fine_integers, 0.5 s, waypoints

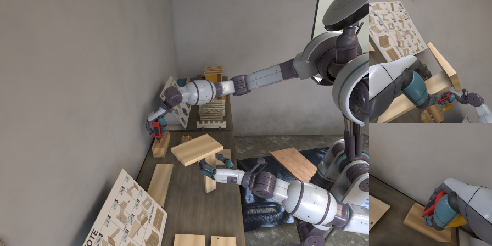R 895 -178 976, 0 1 -100, 100 -1 0, 35, tips 22 30 153, 29 85 154, 6 86 154. L 578 133 1034, 56 -82 8, -82 -56 -3, 48, tips 22 -24 153, 30 -92 154, 7 -92 154. Base. Camera 531 980 1704, 15 -86 -49, -99 -12 -9
89470,-17831,97617,-22253,-22113,-63,3548,2200,2962,15256,2937,8518,15397,615,8582,15404,57837,13281,103419,15491,-8527,17133,4825,2230,-2361,15301,3038,-9237,15443,670,-9216,15449,0,0,0

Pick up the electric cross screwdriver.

89400,-18076,103436,-22244,-22101,-45,2065,2589,6674,13994,2906,5814,14499,672,7098,14898,57858,13270,102939,15537,-8563,17102,3345,2114,-6375,14095,2986,-6445,14718,683,-7737,14990,-3,-3,1
